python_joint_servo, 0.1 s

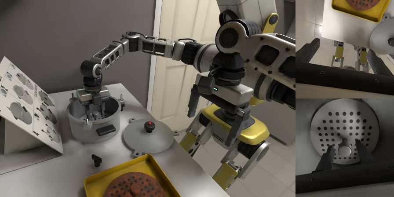R joints 96 51 -108 88 -85 77 -58, 492 -291 70, 0 0 -100, -100 -6 0, 50. L joints 105 42 -77 123 -68 103 -95, 320 130 254, 0 0 -100, 0 -100 0, 110. Torso joints 323. Base. Camera 638 317 501, -49 -72 -49, -85 52 7
right.servo_j([1.680, 0.882, -1.888, 1.529, -1.488, 1.341, -1.006])
right.gripper.move(0.050)
left.servo_j([1.838, 0.732, -1.349, 2.142, -1.180, 1.789, -1.665])
left.gripper.move(0.110)
torso.move(0.323)
base.move(0.000, 0.000, 0.000)

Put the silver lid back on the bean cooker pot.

right.servo_j([1.717, 0.890, -1.870, 1.539, -1.470, 1.387, -1.007])
